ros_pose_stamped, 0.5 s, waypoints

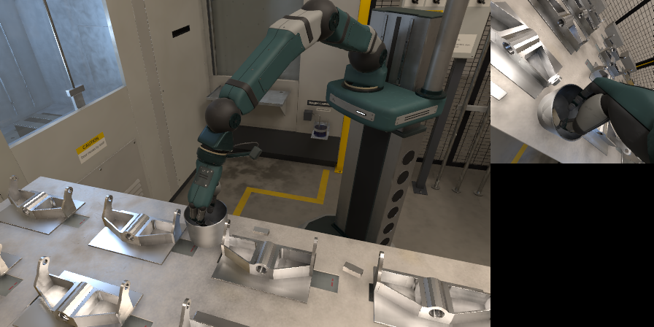R 735 233 954, -3 -27 -96, 77 61 -19, 12, tips 15 28 125, 15 65 126, 6 44 74. Camera 887 782 1453, -36 -76 -54, -89 45 -4
pose: {position: {x: 0.7346, y: 0.2326, z: 0.9538}, orientation: {x: 0.422, y: 0.896, z: -0.128, w: 0.046}}
gripper: {position: 0.0120}
thumb: {thumb_x: 0.0153, thumb_y: 0.0277, thumb_z: 0.1247}
index: {index_x: 0.0153, index_y: 0.0655, index_z: 0.1256}
middle: {middle_x: 0.0065, middle_y: 0.0438, middle_z: 0.0737}

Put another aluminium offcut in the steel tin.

pose: {position: {x: 0.6819, y: 0.2756, z: 1.0073}, orientation: {x: 0.507, y: 0.861, z: -0.044, w: 0.014}}
gripper: {position: 0.0117}
thumb: {thumb_x: 0.0152, thumb_y: 0.0279, thumb_z: 0.1247}
index: {index_x: 0.0156, index_y: 0.0650, index_z: 0.1257}
middle: {middle_x: 0.0064, middle_y: 0.0440, middle_z: 0.0735}
